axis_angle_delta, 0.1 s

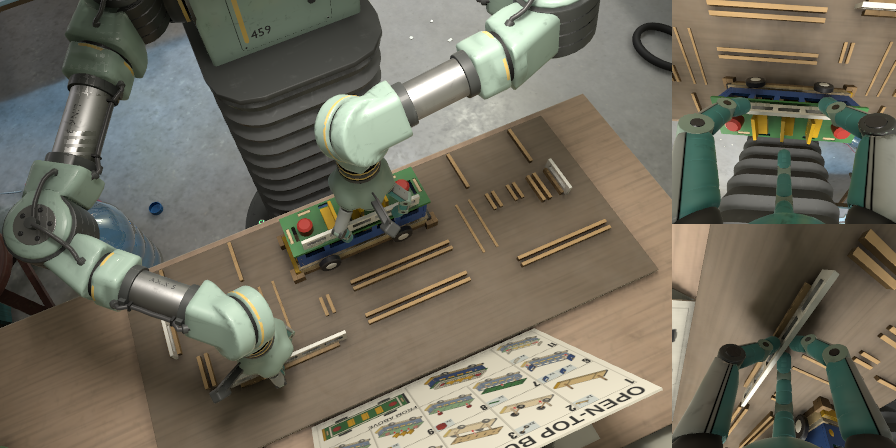R 548 -233 47, 0 0 -100, -100 0 0, 12, tips 0 -14 147, 13 8 147, -12 7 147. L 415 -2 175, -5 4 -100, 54 -84 -6, 86, tips 0 52 147, 44 -25 147, -44 -25 147. Base. Camera 781 -132 914, -44 9 -89, 38 92 -9

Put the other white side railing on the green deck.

right position: 0.0 0.1 0.0; rotation: -0.99 0.13 -0.05 0.1; gripper: 0.0; thumb: 0.0 0.0 -0.1; index: -0.5 -0.3 -0.1; middle: 0.6 -0.3 -0.1
left position: 0.4 7.1 -0.1; rotation: -0.07 -0.12 0.99 4.5; gripper: 9.6; thumb: 0.0 0.4 0.0; index: 0.5 -0.3 0.0; middle: -0.4 -0.2 0.0
base: 0.0 0.0 0.0
